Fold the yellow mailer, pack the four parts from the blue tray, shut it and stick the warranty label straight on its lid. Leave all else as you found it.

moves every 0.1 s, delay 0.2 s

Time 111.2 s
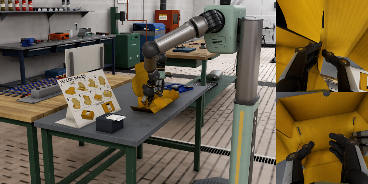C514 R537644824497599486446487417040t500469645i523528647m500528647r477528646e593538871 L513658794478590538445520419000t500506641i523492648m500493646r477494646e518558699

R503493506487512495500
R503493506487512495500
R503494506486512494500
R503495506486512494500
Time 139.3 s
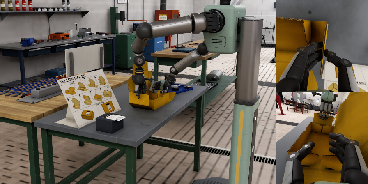C514 R534646834452514413414474543040t500470645i523528647m500528647r477527646e622576870 L503640775499600500451499413000t500512643i523497646m500497645r477496646e510533708

L511496520486500507500t500490496i500506497m500506497r500507497e515493562
Rt500497500e496502494 L504499508495500502500t500497499i500502499m500502499r500502499e506495525
L496502492505499497500t500501500i500499500m500499500r500499500e494499479
R504508499499501498500 L491503483510499494500e490499459
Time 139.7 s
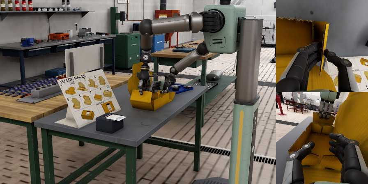C514 R534646834452514413414474543039t500470645i523528647m500528647r477528647e622576870 L508638783488597480452476416000t500512643i523497646m500496645r477496646e513530734

Re495503494 L491503482511500493500t500501500i500499500m500499500r500499500
L491504484511500494500t500501500i500499500m500499500
R504509499t500497501 L492502485511500494500t500503500i500497500m500497500r500497500
L490496482513500493500t500508500i500491500m500491500r500491500
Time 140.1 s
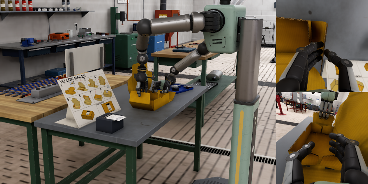C514 R534646834452514413414473544039t500471645i523528647m500528647r477528647e622576870 L504639777496600493451492413002t500514644i523495646m500495646r477495647e510529721

L488493478514500492500t500514500i500485500m500486500r500485500
L487491475515500492500t500514501i500484500m500485501r500484500
L488491474516500492500t500509501m500489501e508497449
Rr500500499 L491498475516500491500
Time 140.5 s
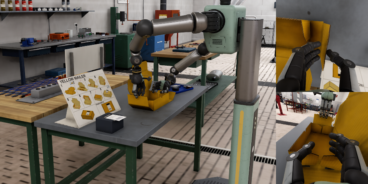C514 R534646834452514413414473544039t500471645i523528647m500528647r477528647e623576871 L499637767508598516452518414025t500525644i523483646m500483646r477482646e511529693

Rt500497500 L493505476516500491500t500501500m500497500
L495509477515500492500t500499500
L496511477515500492500t500498500
L497512477516500492500t500497500
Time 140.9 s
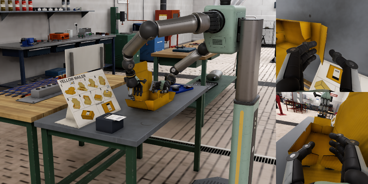C514 R534646834452514413414473544039t500471645i523528647m500528647r477528646e623577871 L496637758520591536455541420035t500529645i523477646m500477647r477476647e514530679

L498513478516500492500t500499500r500501500
Rr500500501 L499517481515500492500i500499500r500500501
L501521487514500492500t500496500i500502500m500502500r500502500
L505526493513500493500t500499500i500501500m500501500r500501500
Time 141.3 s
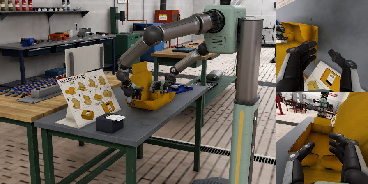C514 R534646834452514414414473544039t500471645i523528647m500528647r477528646e623577871 L495643749530577555462563433033t500527645i523477646m500476646r477476647e519536670

L507527497512500494500i500500501r500502499
L505517499507500496500t500493498i500503499m500504499r500505498
L502506500t500499500i500501500m500500501r500501500
Lt500497500i500502500m500501500r500501500
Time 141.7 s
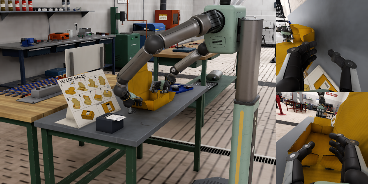C514 R534646834452514414414473544039t500471645i523528647m500528647r477528647e623577871 L497654746539562569470579446029t500525644i523477646m500478646r477479646e521549673

Rr500499500 Lt500501501i500499501m500498501r500498501
L502499503t500502501i500498501m500498500r500497501
L506494512
L510489521499500501500i500498500r500498500
